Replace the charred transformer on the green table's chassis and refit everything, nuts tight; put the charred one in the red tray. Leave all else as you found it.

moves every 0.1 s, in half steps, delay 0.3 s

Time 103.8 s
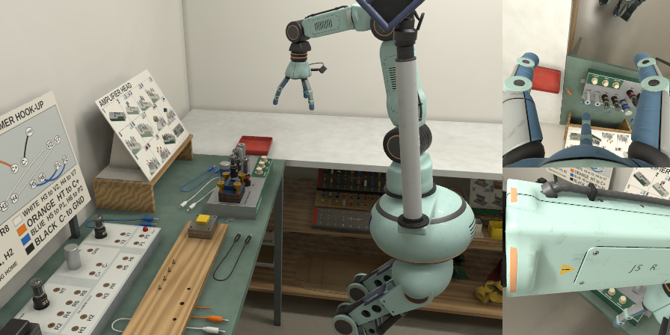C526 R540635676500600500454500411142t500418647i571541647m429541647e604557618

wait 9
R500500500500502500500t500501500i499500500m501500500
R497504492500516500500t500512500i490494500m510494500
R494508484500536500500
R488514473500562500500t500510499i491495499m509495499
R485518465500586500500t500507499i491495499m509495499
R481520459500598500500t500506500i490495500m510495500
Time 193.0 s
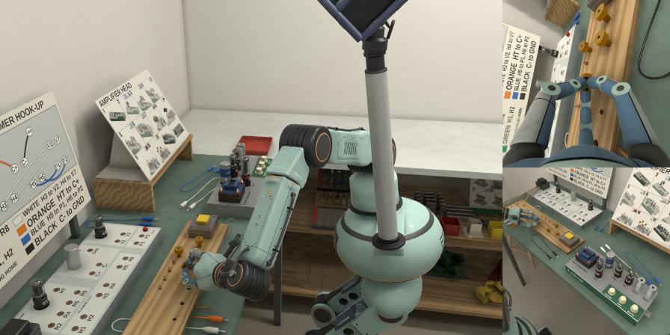C526 R458690499440538571524593471006t500491646i509505646m488506647e531613514

R500522500
R501518498
R500512500t499506496
Rt499506496
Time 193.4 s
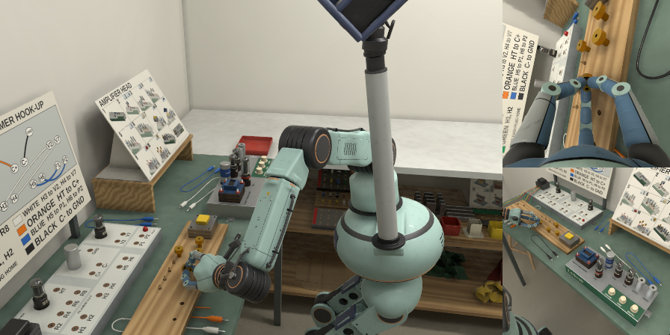C526 R458693500441538571524593471006t500491646i509505646m488506647e531614514

Rt499506496m518491489
Rt499506497
hold
Rt499506497m517492490
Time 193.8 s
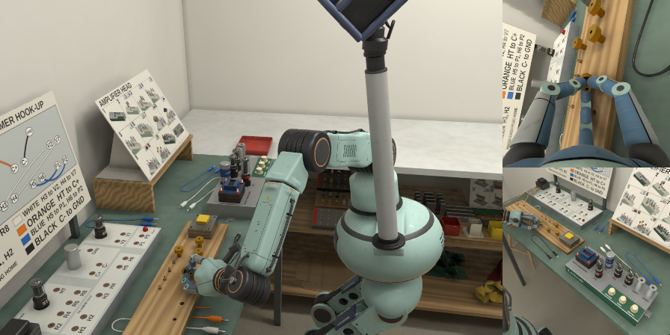C526 R458695499440538571524593471006t500491646i509505646m488506647e531616513

R500502500t499506497
Rt499506498i490499496
R500502500t499506497
Rt499507497m518492489
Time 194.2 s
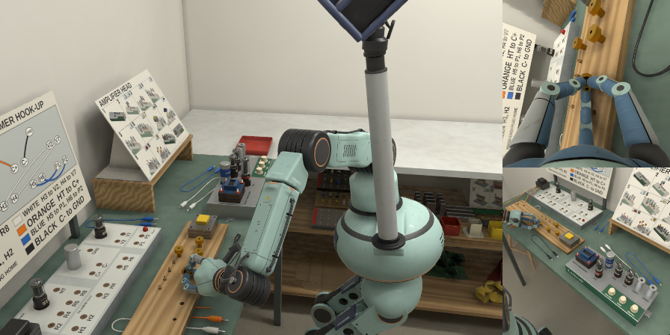C526 R458695499440538571524593471006t500491646i509505646m488506647e531616513

Rt499507497i489498495m519491489
Rt499508496i487497493m520491488
Rt499504498i493499497m510495495
Rt500500499i500500501m499500500
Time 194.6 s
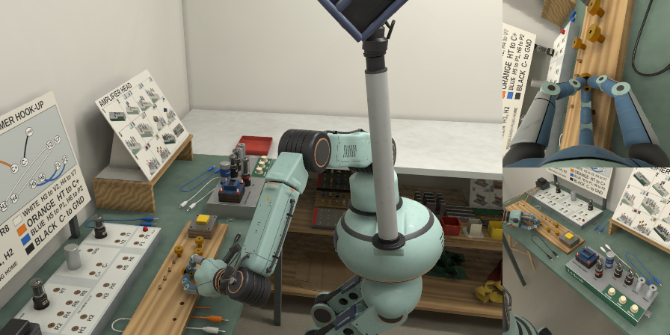C526 R458695499440538571524593471006t500491646i509505646m488506646e531616513

Rt500498500i502501500m498501500
Rt500496500i504502500m497502500
Rt500488500i509506499m492505499
R500500500t500488501i510506500m491506500
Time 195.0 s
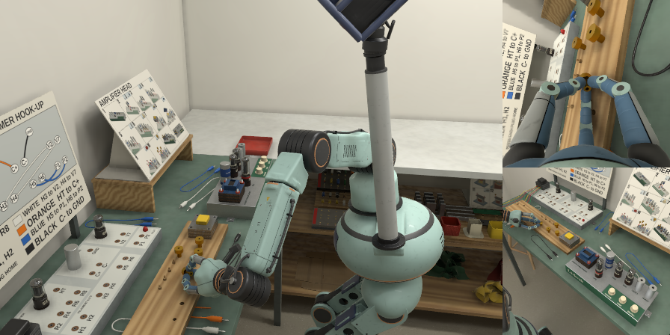C526 R458695499440538571524593471008t500490646i510506647m487507647e531616513

Ri507504500m494504500
Rt500497500m495504500
Ri503503501
Rm497504501
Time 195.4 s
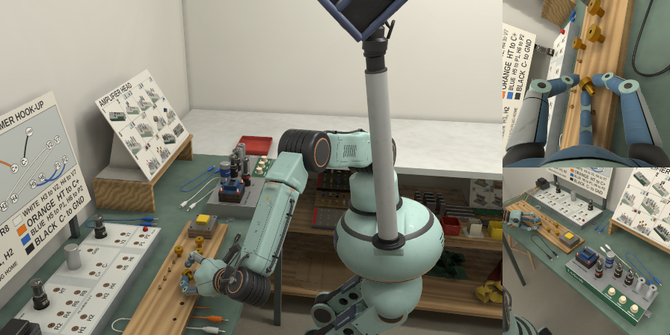C526 R458695499440538571524593471028t500478647i519510646m480510646e531616513

Rm497505501
hold
R500502500i502503500m497505501
R500500500
R500498500m498505502
R500496500i500502501m498505502
R501492498i499500500
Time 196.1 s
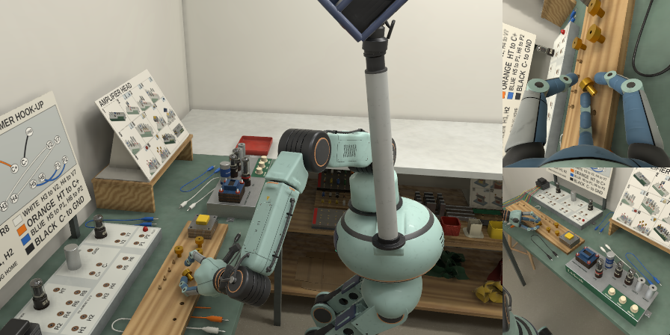C526 R458695499440538571524593471032t500477646i521511647m478511646e531616513

R502488496i498499500m500503500
R502482496m503498499
R503478497i499498500m503496499
R503478499490500493500i500499500m503496499
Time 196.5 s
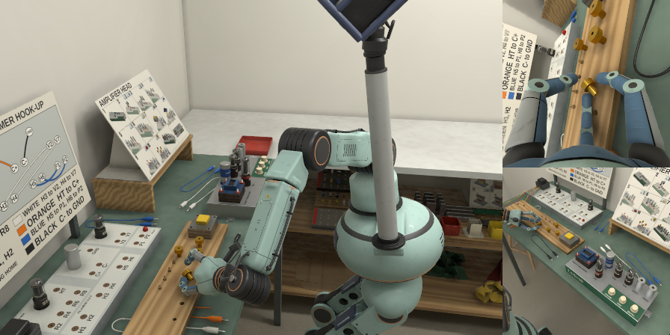C526 R458693499440538571524593471036t500477646i522514647m476516648e531615513

R499486502475500478500
R496490505466500469500
R496490505460502467500
R496490505458502466500
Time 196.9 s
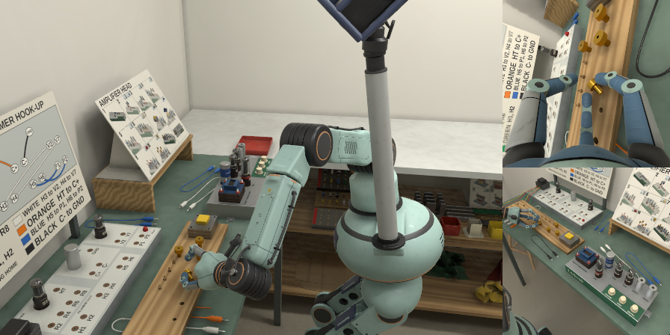C526 R459689499441541570526591469032t500477646i520512647m479513647e532611515

R495490506458500466500
R492488507460500467500
R492486507460500467500
R491486509458500466500
